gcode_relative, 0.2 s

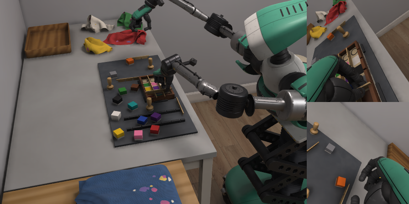R 545 -589 981, 0 0 -100, 100 -1 0, 18, tips 17 24 107, 17 70 107, 6 43 74, -10 40 66, -21 39 60. L 508 -250 842, 1 -4 -100, -6 100 -4, 0, tips 15 -40 124, 24 -52 126, 6 -54 125, -10 -43 56, -22 -41 51. Base. Camera 860 1093 1721, -17 -81 -56, -97 24 -4

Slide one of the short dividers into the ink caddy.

T1 G91 G1 X0.0 Y0.0 Z0.0 A0.0 B0.0 C0.0 S17.2
T2 G91 G1 X0.6 Y-0.2 Z-2.7 A-0.4 B1.2 C0.0 S0.0
